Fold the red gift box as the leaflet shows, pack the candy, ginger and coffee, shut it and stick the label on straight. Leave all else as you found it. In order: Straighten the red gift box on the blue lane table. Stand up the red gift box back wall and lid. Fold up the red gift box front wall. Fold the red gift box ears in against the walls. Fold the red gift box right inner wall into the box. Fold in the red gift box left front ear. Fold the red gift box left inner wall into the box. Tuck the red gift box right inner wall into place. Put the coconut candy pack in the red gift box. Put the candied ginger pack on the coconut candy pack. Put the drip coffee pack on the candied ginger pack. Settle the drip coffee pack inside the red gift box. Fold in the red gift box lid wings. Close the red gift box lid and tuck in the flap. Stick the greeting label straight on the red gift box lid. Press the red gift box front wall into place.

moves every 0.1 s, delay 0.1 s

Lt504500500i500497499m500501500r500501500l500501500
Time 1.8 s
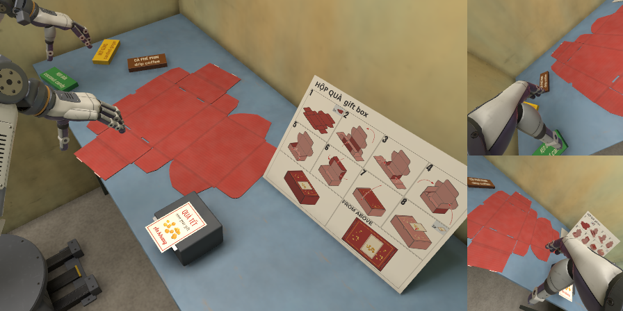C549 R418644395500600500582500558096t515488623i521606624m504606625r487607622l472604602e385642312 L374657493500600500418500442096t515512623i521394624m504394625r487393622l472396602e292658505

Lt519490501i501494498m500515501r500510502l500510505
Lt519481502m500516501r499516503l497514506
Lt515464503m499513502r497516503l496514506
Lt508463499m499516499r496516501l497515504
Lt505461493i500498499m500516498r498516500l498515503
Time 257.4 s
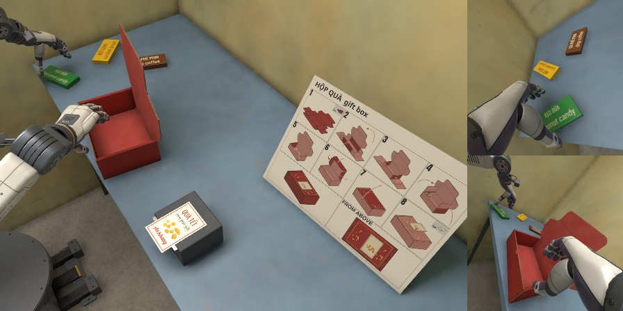C549 R408660410504592539510461591060t515509625i521584625m504584626r488585622l472587609e357646307 L347685514501600500451500413096t515510623i521398625m504397625r487396622l472401605e263670468

L498527501t500491500i500511500m500512500r500511500l500511502
L500520500t500489500i500511500m500512500r500511500l500507500
L501513499t500488500i500511500m500512500r500511500
L501506499t500487500i500504500m500506500r500511500l500504500
Lt500489500i500498500m500505500r500505500
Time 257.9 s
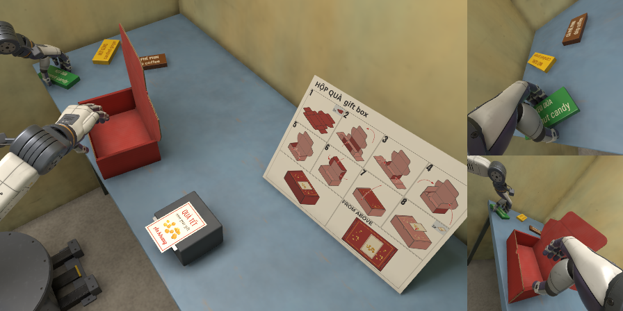C549 R408660410504592539510461591060t515509625i521584625m504584626r488585622l472587609e357646307 L346696515500600500452500412062t515495624i521418626m504417625r487414622l472418609e258671467

L500501500t500495500i500503499m500502499r500507500l500504500
Lt501481498i500512498m500507498r500503499
Lt502467494i499520497m500511498r500505499
Lt502462492i499519497r501506499
Lt503461490i499522496m501513497l500503500
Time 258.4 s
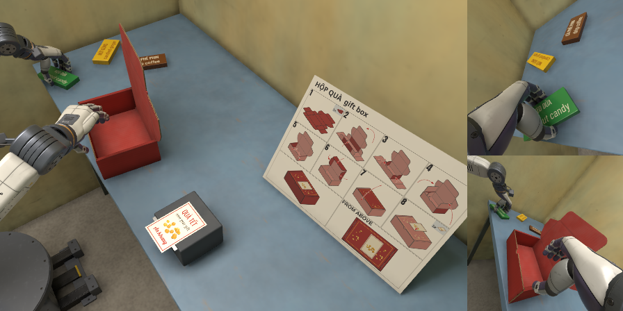C549 R408660410504592539510461591060t515509625i521584625m504584626r488585622l472587609e357646307 L346697515500600500452500413054t515490624i521420625m504420625r487420621l472422609e258671467

Lt502461490m501514497l500504500
Lt502463491m501513497
Lt501466493i500520497m500512498r500505499
Lt500470494i500518497m500511498
Lt500474496i500515498m500510499r500504500l500499500
Lt499478497i500513498m501508499r500503500
L499500500t499481498i500512499m501507499
L500497500t499482498i500510499l500501500
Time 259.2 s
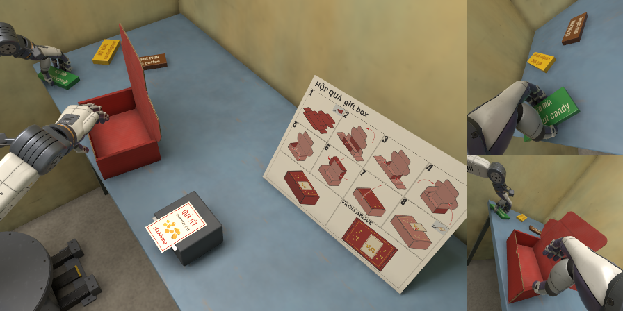C549 R408660410504592539510461591060t515509625i521584625m504584626r488585622l472587609e357646307 L346697515500600500452500412054t516490625i521421625m504420625r487420622l472425609e258671467

L500491500t499480498i500511499l500501500
L501476500t500474496i499513498m500509498
L502463499501501500500t500471495i499515498r501504499
L506455497504505498500t500470495m500510498
L509457495507511495500i500516498
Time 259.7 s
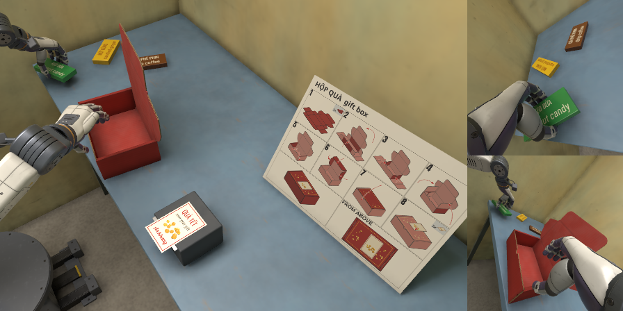C549 R408660410504592539510461591060t515509625i521584625m504584626r488585622l472587609e357646307 L347687515501600501451501413054t515490624i521421625m504421625r488420622l472426609e261670469

L511458494510515493500
L512462494510515493500
L508474496507510495500t500472495i499515497m500509498
hold
Lt500473496i499514498r500503500
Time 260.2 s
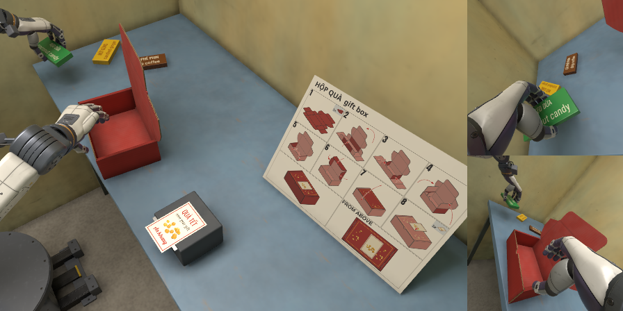C549 R408660410504592539510461591060t515509625i521584625m504584626r488585622l472587609e357646307 L352670513512598513435518426054t515490624i521421626m504421625r488420621l472426609e261669474

hold
L500500500
B500500495
B500500482
B500500464
B500500448
